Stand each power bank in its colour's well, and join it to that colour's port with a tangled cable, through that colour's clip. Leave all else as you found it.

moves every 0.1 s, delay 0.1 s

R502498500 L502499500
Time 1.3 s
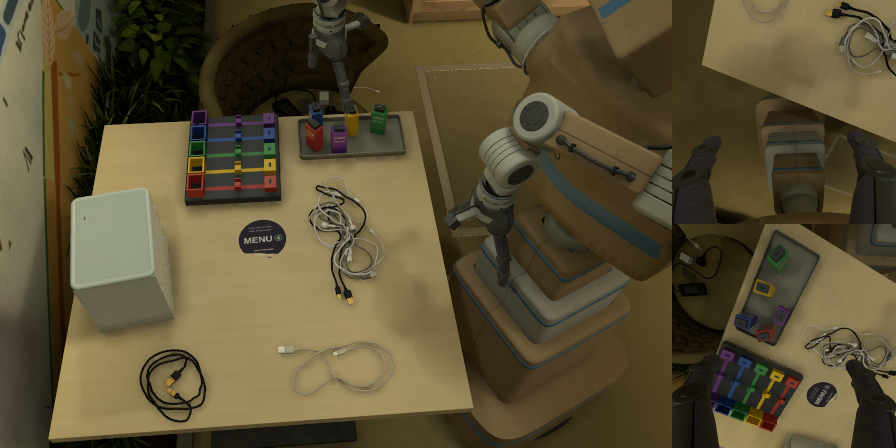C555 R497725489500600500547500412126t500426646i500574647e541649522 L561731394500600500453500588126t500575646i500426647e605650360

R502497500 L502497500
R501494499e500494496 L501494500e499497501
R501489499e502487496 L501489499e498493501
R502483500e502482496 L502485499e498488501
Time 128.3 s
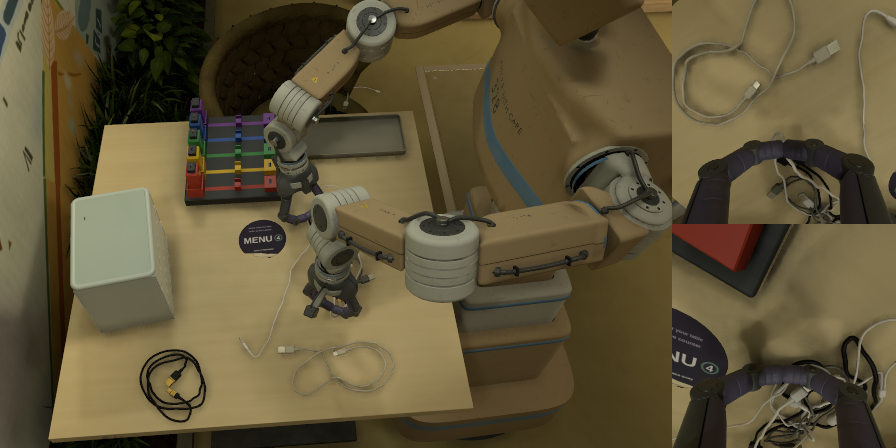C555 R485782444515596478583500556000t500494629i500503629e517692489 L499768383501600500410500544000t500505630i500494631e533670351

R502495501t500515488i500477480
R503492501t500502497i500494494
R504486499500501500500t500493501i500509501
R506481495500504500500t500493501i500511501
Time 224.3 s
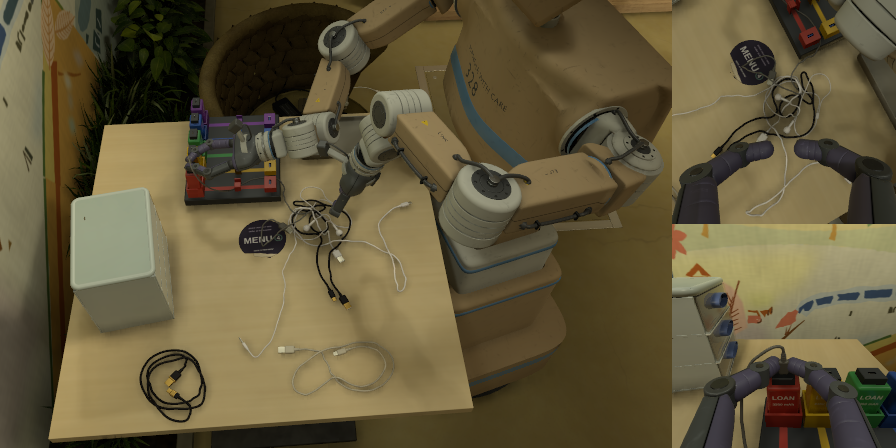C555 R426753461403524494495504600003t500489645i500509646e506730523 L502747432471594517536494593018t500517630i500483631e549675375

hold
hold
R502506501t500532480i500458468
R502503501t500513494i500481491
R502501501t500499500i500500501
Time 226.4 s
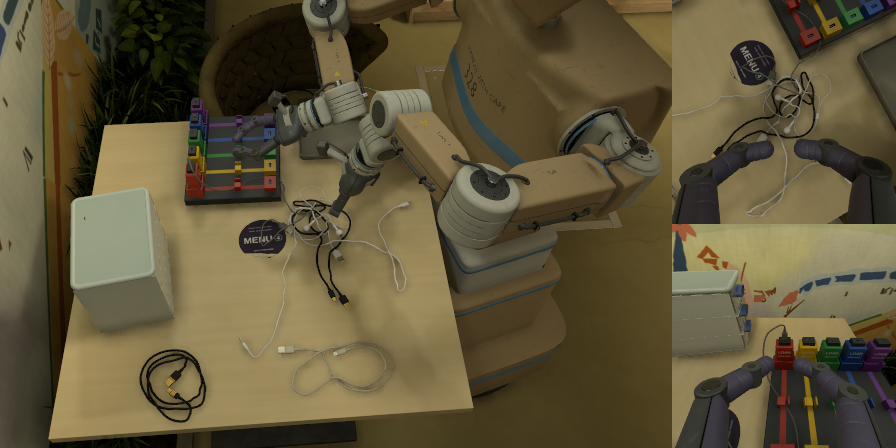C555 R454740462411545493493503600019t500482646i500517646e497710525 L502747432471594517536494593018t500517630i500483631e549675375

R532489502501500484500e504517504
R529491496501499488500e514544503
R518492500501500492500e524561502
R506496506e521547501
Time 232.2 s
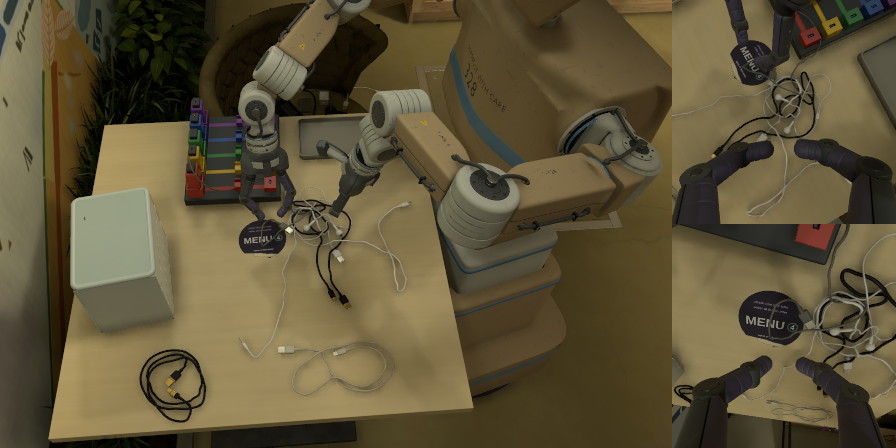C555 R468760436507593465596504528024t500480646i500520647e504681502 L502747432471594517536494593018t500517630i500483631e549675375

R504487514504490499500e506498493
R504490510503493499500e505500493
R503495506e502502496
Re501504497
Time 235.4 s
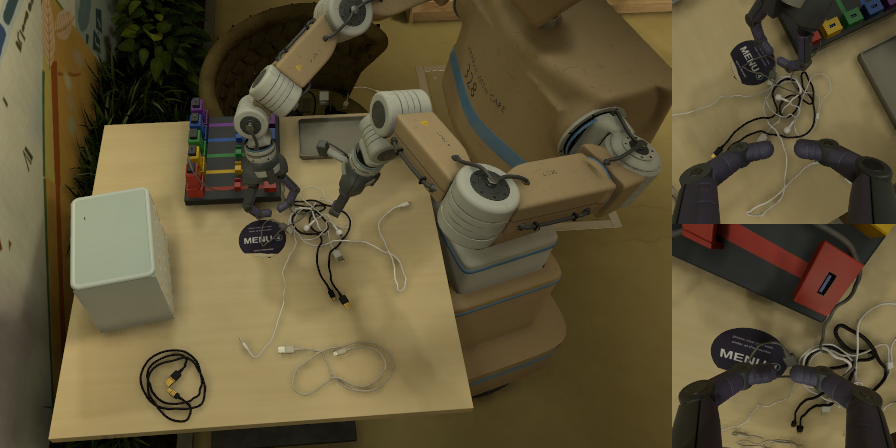C555 R469774442513595472590500544012t500485630i500513630e505690499 L502747432471594517536494593018t500517630i500483631e549675375

R503515500t500505498i500492497
R503512500t500500502i500505503
R502508501
R502505502
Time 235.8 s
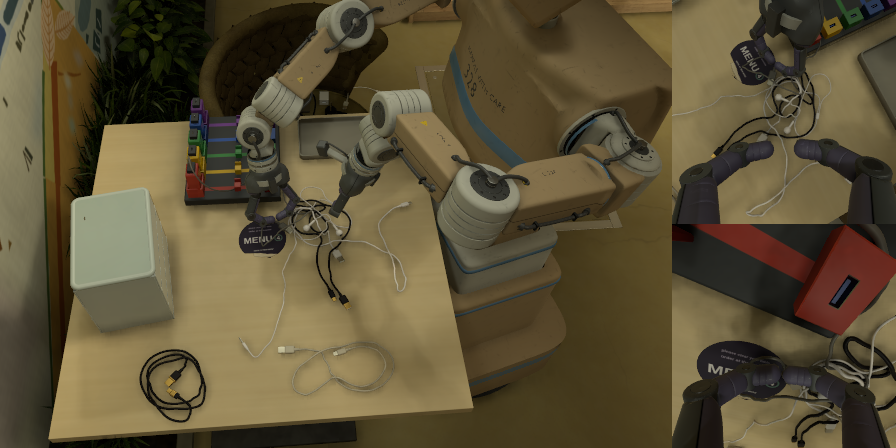C555 R469781442513595472590500544003t500488629i500508629e506696498 L502747432471594517536494593018t500517630i500483631e549675375

hold
hold
R502499502t500502500i500498500
Rt500505500i500495500
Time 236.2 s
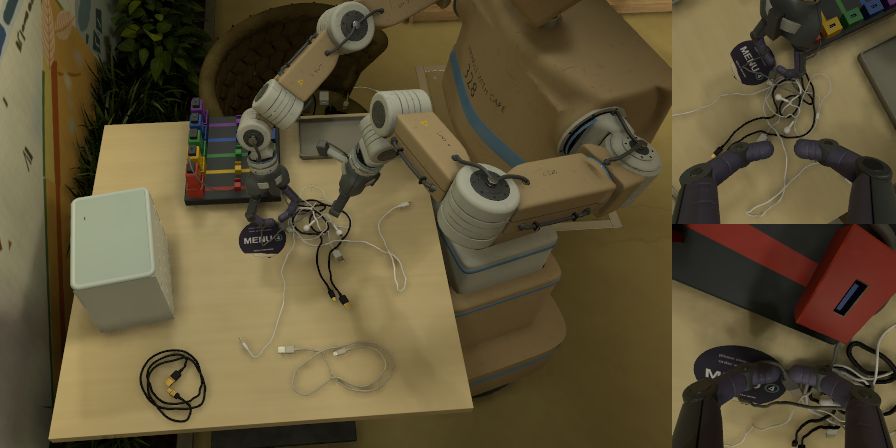C555 R469782442513595472590501544008t500488630i500512631e506697498 L502747432471594517536494593018t500517630i500483631e549675375

hold
Rt500504500i500495500
Rt500504500i500495500
Rt500500499i500497499
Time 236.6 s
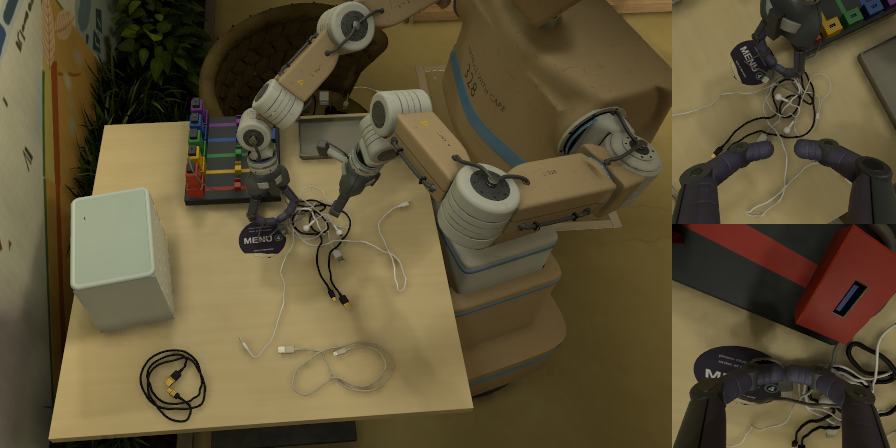C555 R469782442513595472590500544000t500492630i500508631e506697498 L502747432471594517536494593018t500517630i500483631e549675375

Rt500503497i500493496
Rt500504497i500492495
Rt500505497i500492495
Ri500491495
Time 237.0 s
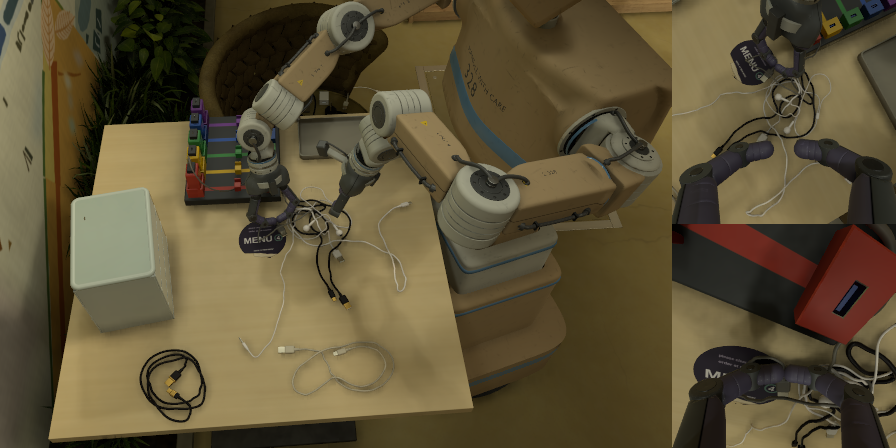C555 R469782442513595472590500544000t500492630i500507631e506697498 L502747432471594517536494593018t500517630i500483631e549675375

Rt500506497i500490495
Ri500489494
Rt500507496i500489493
Lt500502500i500498500
Rt500508495i500487492 L501499502502497499500
L500500503504493498500e501496500
R501498503t500509494i500486491 L499501505508487496500
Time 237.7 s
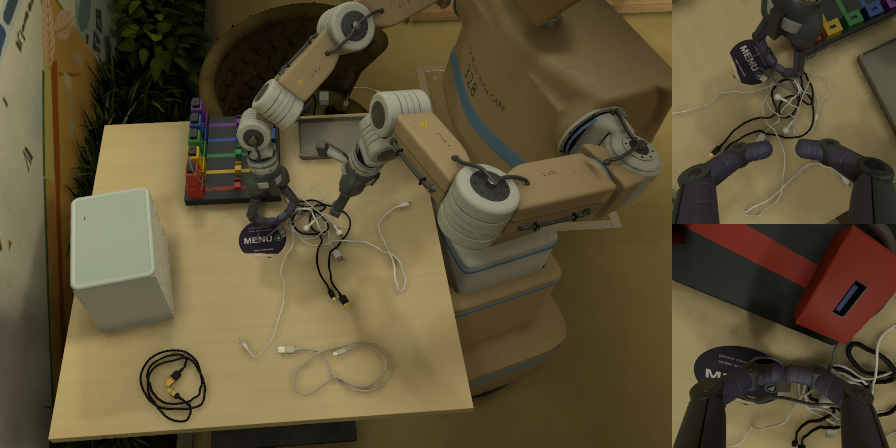C555 R469782442513595472590500544000t500492630i500508631e506697498 L502747432471594518534493594020t500519630i500482631e549675375

R501497504i500485490 L499501508512481493500
R499494507 L498502509515476491500
R499491510t500510493i500483489 L498502509516474491500
R499486513 L498503509516473490500
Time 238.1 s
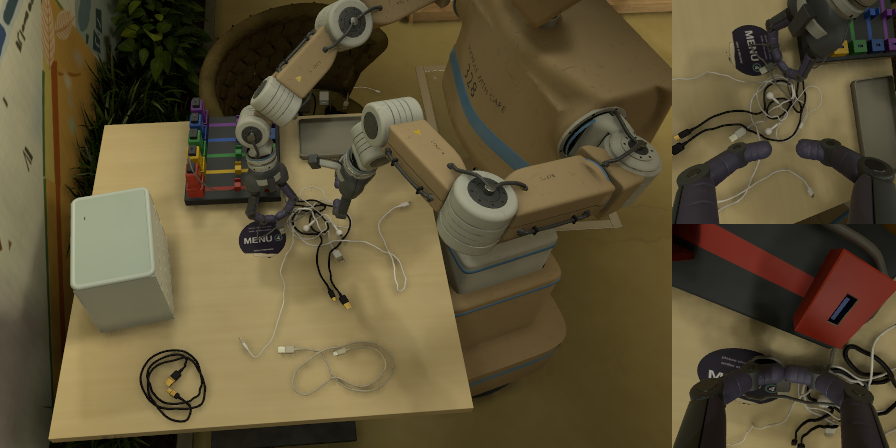C555 R468781444513595472590501544000t500492630i500508631e505696499 L500748436475593527501472596022t500519630i500481631e549677374

R500481514t500511492i500482487 L498503509516473488500
R502476515 L497502509516474487500
R505471514500502499500t500512491i500481486 L497502508515474487500
R510472517498507497500 L497502508515474487500
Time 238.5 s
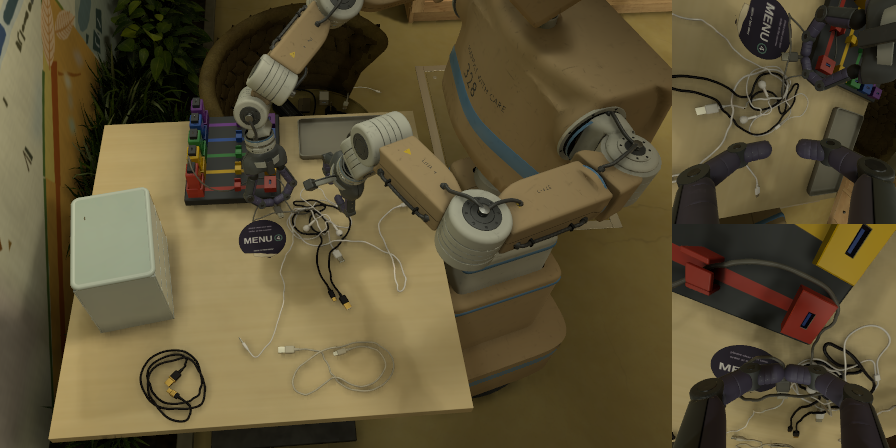C555 R468773449513595472590501543000t500492630i500507631e501687506 L499750440479589540458455579022t500519630i500481631e549685372

R516475522496512494500t500513491i500480485 L497502508515474486500
R523482527494519491500t500514490i500479484 L497502508515475485500
R528488532492524488500 L498502508515475484500
R529492534491526486500t500515489i500477482 L497502507515476483500
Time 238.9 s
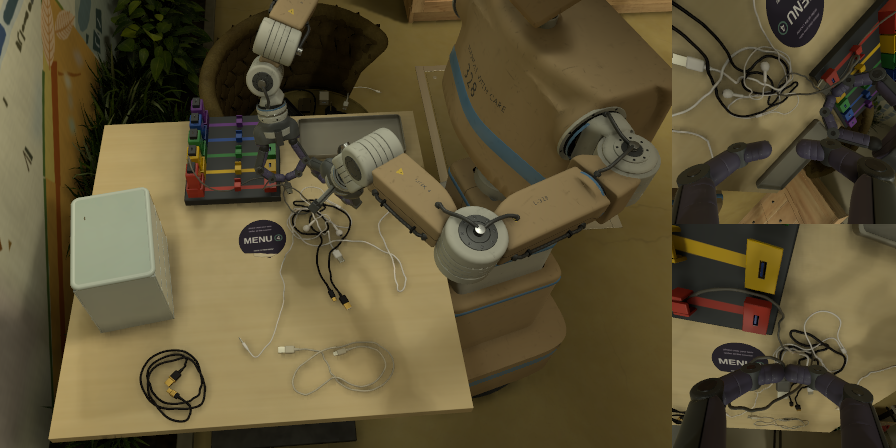C555 R476763459513591461597495522000t500492630i500508631e496679527 L497751443481584551422456545022t500519630i500481631e549692371

R528493532491525486500 L497501507515477483500
R523495525493519488500i500476481 L498501507515477483500
R517497517495513490500t500516488i500475480 L498502506514477482500
R510498509498507494500 L497502505514478481500
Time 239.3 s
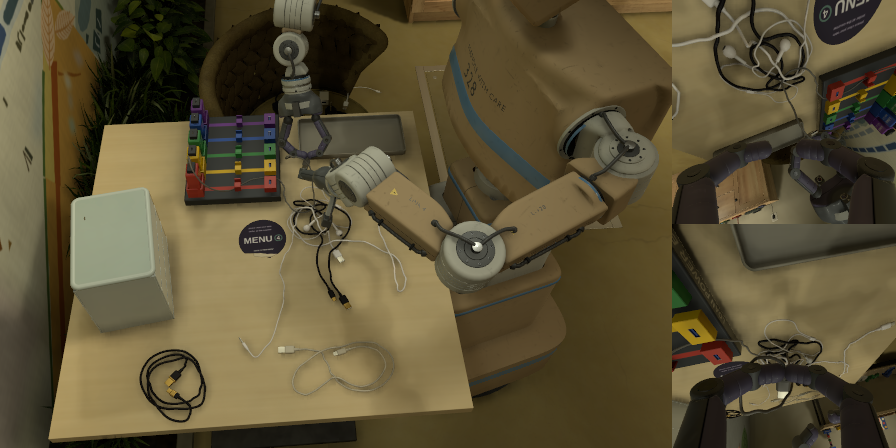C555 R486761470513583446597479491000t500493630i500508631e496685556 L496752447483576562404474505022t500519630i500481631e550700370

Rt500517487i500474479 L497502506515478480500
R501499500500500499500 L499501506515479480500
Rt500518486i500473477 L499501506515479479500
L498501507515481479500
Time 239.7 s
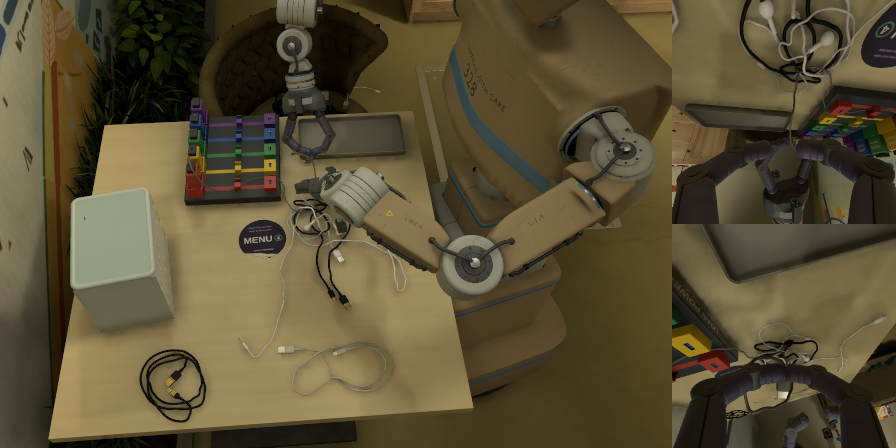C555 R488761472514582444596475487000t500493630i500508631e497687561 L495753450484567572405508471022t500519630i500481631e551708370

Rt500518485i500471476 L498502507515481478500
L499502506515482477500
Rt500519484i500470474 L499501506515483477500
L499501506515483477500
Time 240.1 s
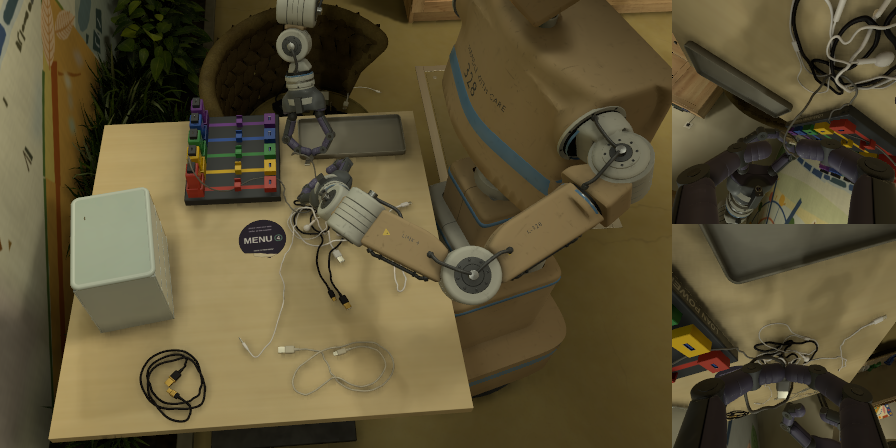C555 R488761472514582444596475487000t500493631i500508632e497687561 L493754453484556581426547452022t500519630i500481631e553716372

Rt500521483i500469472 L499501507515483476500
L499501506515485476500
Rt500521482i500468471 L499502505516485475500
Rt500522481i500467469 L499502505516486475500
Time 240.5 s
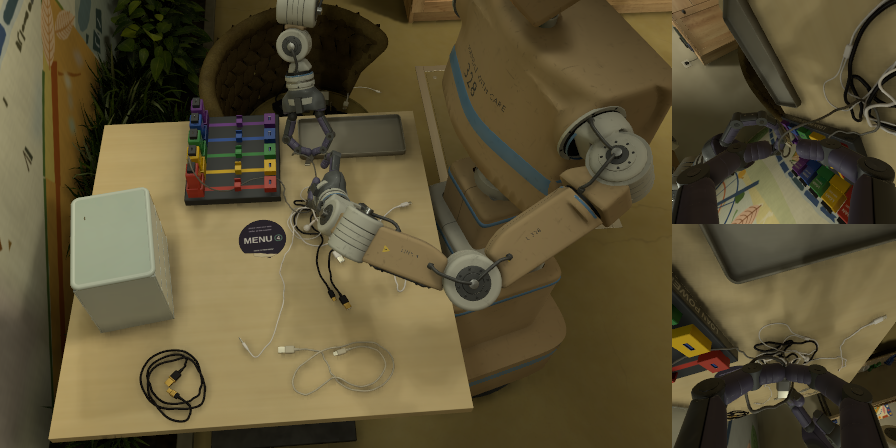C555 R488761472514582444596475487000t500493631i500508632e497687561 L492755456482544588463580452022t500519630i500481631e555724374

L500501505515487475500
Rt500523480i500466467 L500501504515488475500
L499502503514489477500
Rt500523478i500465465 L500501502512491482500
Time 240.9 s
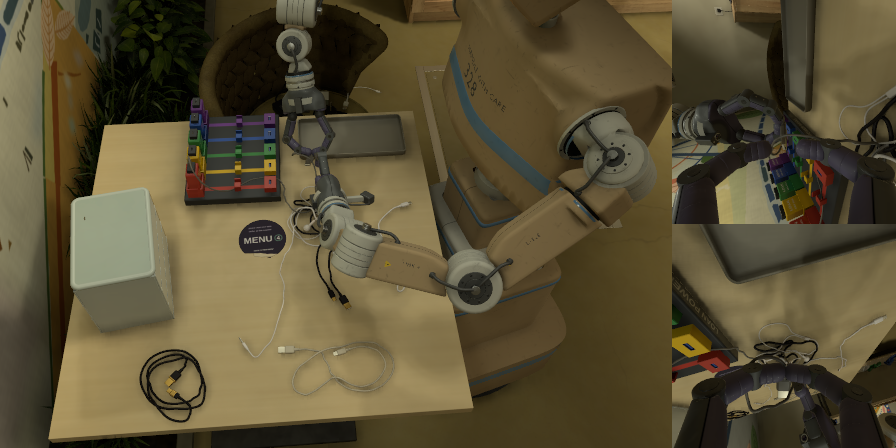C555 R488761472514582444596475487000t500493631i500508632e497687561 L491756458479532593506595469022t500519630i500481631e558731378

L501500501508494488500
L501499501505497493500
hold
L502499500
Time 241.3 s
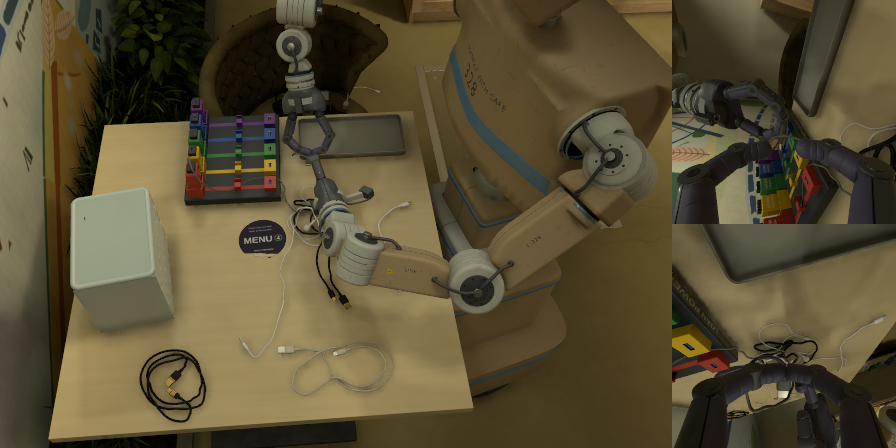C555 R488761472514582444596475487000t500493631i500508632e497687561 L491756459477526594524595480022t500519630i500481631e560735380

hold
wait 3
R501498498
hold
hold
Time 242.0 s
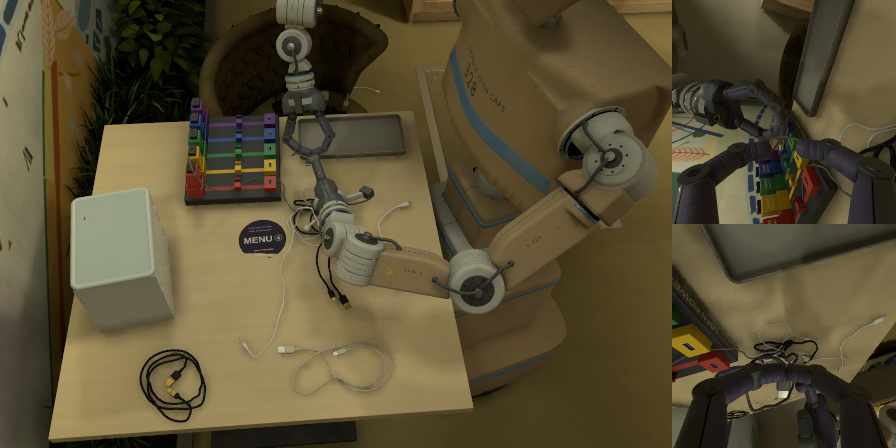C555 R488761472514582444596475487000t500493631i500508632e497687561 L491756459477526594524595480022t500519630i500481631e560735380

R501499500
hold
R501499501500499500500
R502498504500497500500
R504497509500494500500
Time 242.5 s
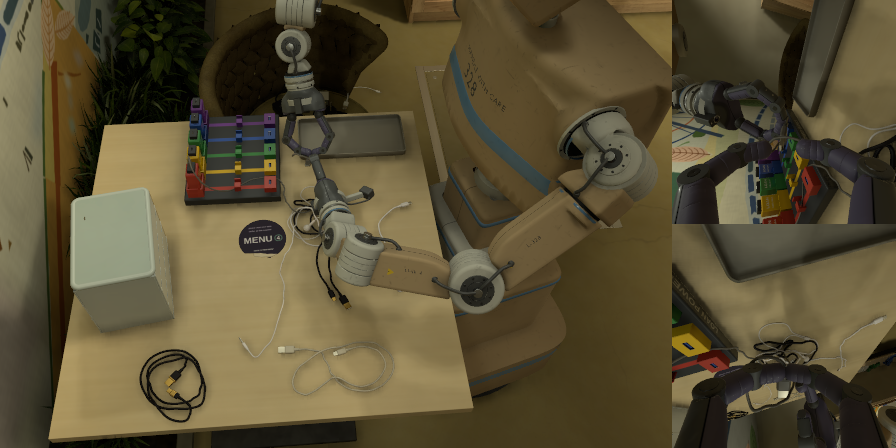C555 R488761472515582444596474488000t500493631i500508632e497687560 L491756459477526594524595480022t500519630i500481631e560735380

R506496516500490500500
R506496520500487500500
R506497521500486500500 L502498503
R507496521500485500500 L503497507
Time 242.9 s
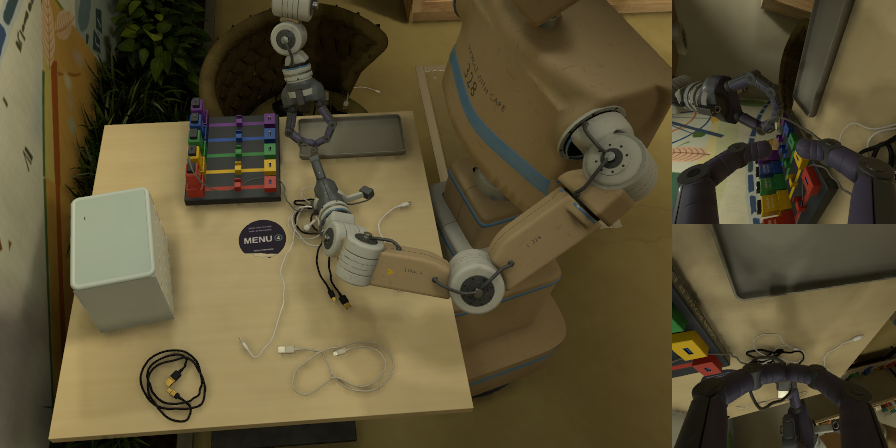C555 R490760479524582447597475504000t500493631i500508632e498686563 L491756459477526594524595480022t500519630i500481631e560735380

R507496521500486500500 L505497514
R506496519500487500500 L507496519
R505497515501490500500 L507496522
R504498509501493500500 L507496522
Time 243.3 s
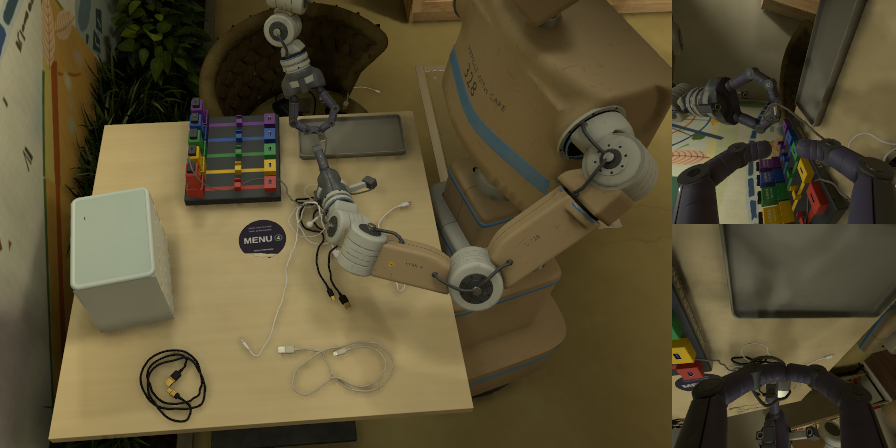C555 R493759488534582453594475523000t500493631i500508632e500683566 L493756466477526594524595480022t500519630i500481631e561737383

R503498504 L508496522
R502498501500499500500 L507496521
L506496517
L504497510
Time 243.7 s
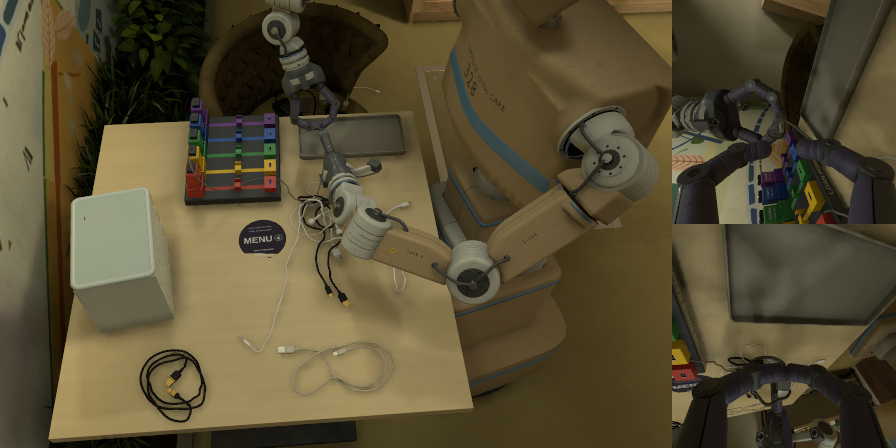C555 R493759490536582455593475528000t500493631i500508632e500682566 L495755475477526594524595480022t500519630i500481631e561740387

R501499499 L503498504
hold
hold
hold
R502497501504500502500e499492493
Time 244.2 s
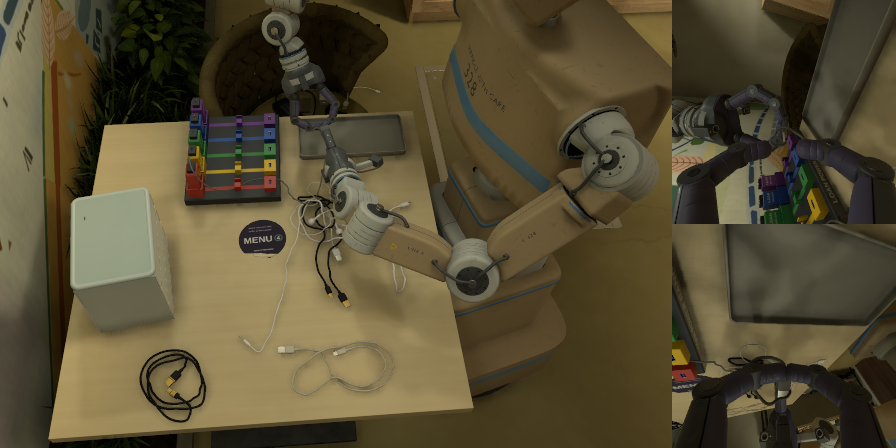C555 R493759490536582455593475528000t500493631i500508632e500682566 L496754477477526594524595480022t500519630i500481631e561741389

R503496502510500503500
R504495502516500504500
R504494503520500506500
R504494503522500507500
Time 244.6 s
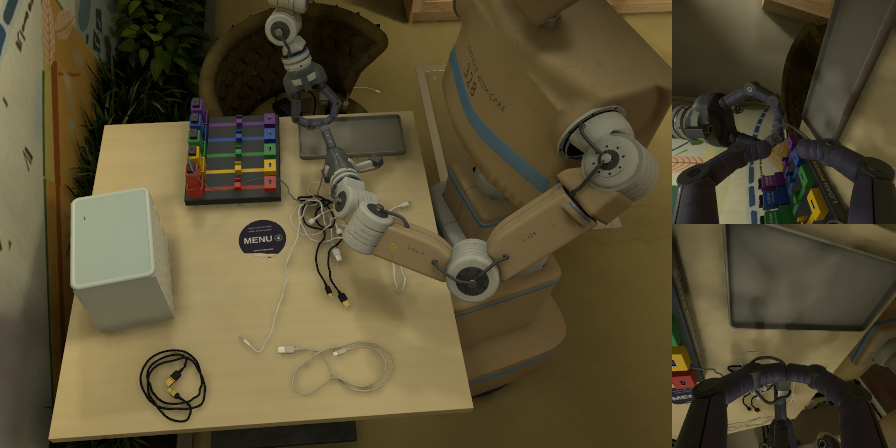C555 R494758491533588467594474524000t500493631i500508632e499677560 L496754477477526594524595480022t500519630i500481631e561741389

R504494504523500507500
R504494504523500506500
R505494504523500506500
R505495503523500506500e511481443
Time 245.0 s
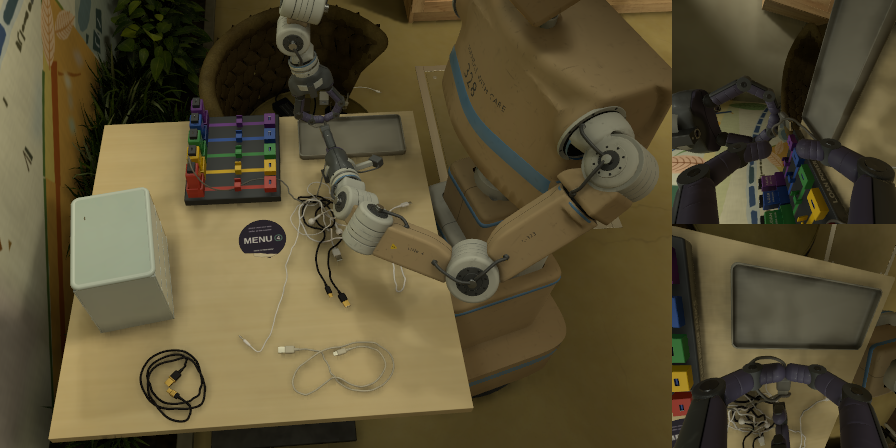C555 R495757493525597494596476516000t500493631i500508632e498669543 L496754477477526594524595480022t500519630i500481631e561741389

R505496503522500506500e517480442
R503495503517499505500e517486452
R503497502512499504500
R502498501 L501499501
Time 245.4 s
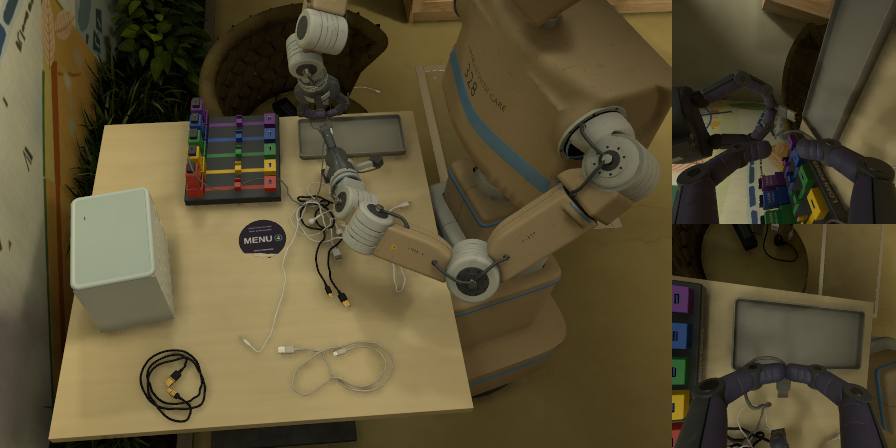C555 R496755496517594529597479509000t500493631i500508632e503661521 L496754477477526594524595480022t500519630i500481631e561741389

R501499501502500501500
R501499501
hold
hold
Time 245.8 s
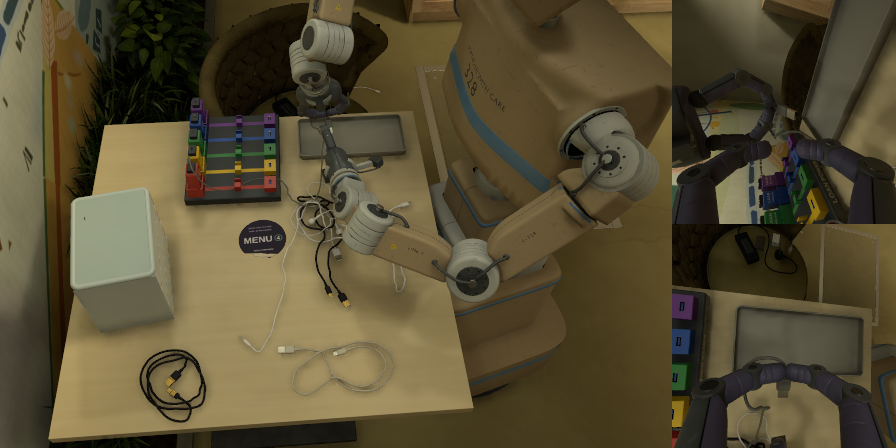C555 R496755496515593534598481508000t500493631i500508632e504661516 L496754477477526594524595480022t500519630i500481631e561741389

hold
R502499501495500498500 L502498502
R502499501489500496500 L504498504502500501500
R501499503483500495500 L506497507503500501500
R502499502478500494500 L507497509504500501500
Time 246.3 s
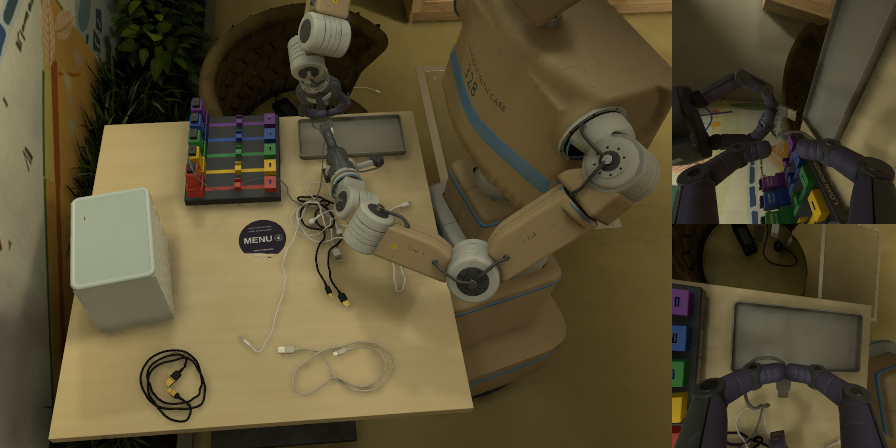C555 R496755496518595527597479509000t500493631i500508632e503661522 L496754478477524594523595481022t500519630i500481631e562742389

R502499502475500493500 L507497510505500502500
R502500502475500493500 L507496509505500502500
R502500502475501493500 L507496507503500501500
R502500501476501493500 L505497505502500501500
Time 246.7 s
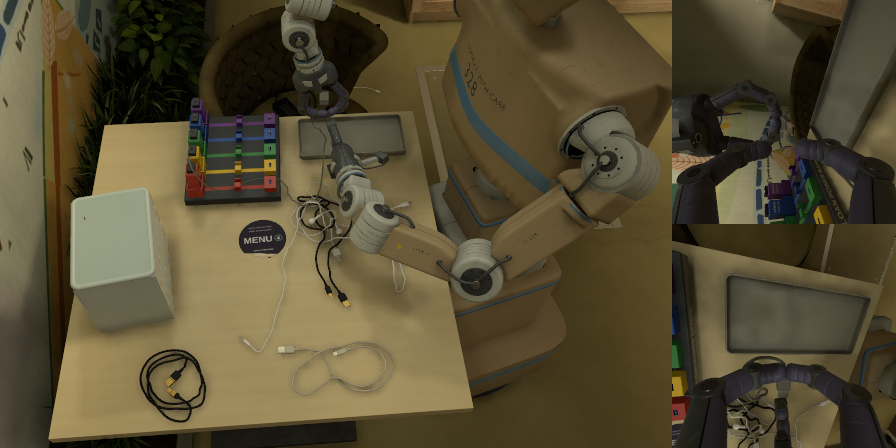C555 R497755496526596493595475517000t500493631i500508632e500665548 L499753482476518595522597487022t500519630i500481631e565745391

R502500501480500495500
R502499500486500497500 L502499500
R502499499493500498500
R501499500498500499500
